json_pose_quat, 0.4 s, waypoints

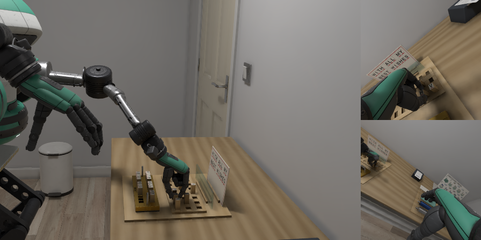R 338 -480 339, 0 0 -100, 100 0 0, 96, tips 15 -12 123, 21 106 124, 4 106 125, -13 107 122, -28 104 102. L 596 -92 49, 0 -1 -100, -100 -7 0, 3, tips 15 -33 124, 16 -59 126, 6 -43 74, -10 -40 66, -22 -39 59. Base. Camera 470 -1180 579, 11 96 -26, 99 -11 4
{"right": {"position": [0.338, -0.480, 0.339], "rotation": [0.000, -0.707, -0.707, 0.000], "gripper": 0.096, "thumb": [0.015, -0.012, 0.123], "index": [0.021, 0.106, 0.124], "middle": [0.004, 0.106, 0.125], "ring": [-0.013, 0.107, 0.122], "little": [-0.028, 0.104, 0.102]}, "left": {"position": [0.596, -0.092, 0.049], "rotation": [0.001, 0.731, -0.682, 0.004], "gripper": 0.003, "thumb": [0.015, -0.033, 0.124], "index": [0.016, -0.059, 0.126], "middle": [0.006, -0.043, 0.074], "ring": [-0.010, -0.040, 0.066], "little": [-0.022, -0.039, 0.059]}, "base": [0.000, 0.000, 0.000]}

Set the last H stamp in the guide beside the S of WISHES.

{"left": {"position": [0.593, -0.091, 0.070], "gripper": 0.000, "thumb": [0.016, -0.044, 0.121], "index": [0.018, -0.049, 0.122], "middle": [0.006, -0.043, 0.070], "ring": [-0.010, -0.040, 0.060], "little": [-0.020, -0.039, 0.056]}}
